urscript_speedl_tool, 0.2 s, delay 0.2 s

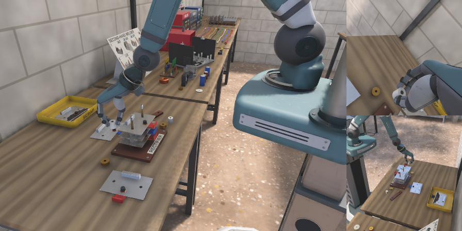R -184 393 654, 0 100 3, -100 0 6, 13, tips 15 33 124, 24 62 125, 6 61 125. Base. Camera 552, 1 49 87, 100 -2 0

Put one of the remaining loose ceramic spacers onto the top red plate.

speedl(in_tool([-0.113, -0.072, -0.004, 0.02, 0.00, 0.23]), a=5)
rq_move(254)
set_thumb([0.000, 0.000, 0.000])
set_index([0.000, 0.000, 0.000])
set_middle([0.000, 0.000, 0.000])
set_base([0.000, 0.000, 0.00])
